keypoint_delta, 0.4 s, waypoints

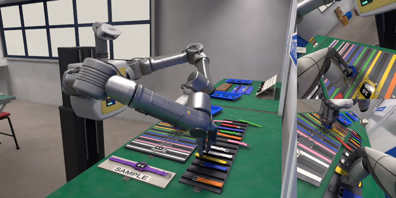R 207 413 822, 0 100 0, 56 0 83, 29, tips 15 28 134, 26 73 136, 7 73 135, -11 43 71. L 134 395 1060, 1 100 2, 81 -2 58, 20, tips 14 -25 134, 16 -74 135, 7 -48 68, -11 -47 60. Base. Camera 444, 0 24 97, 100 1 0

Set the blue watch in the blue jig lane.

R499500499498501496503501504t500500501m500500500r500500500 L471517446479501492519499496t501489498i502511497m500500500r500501500 B500500500
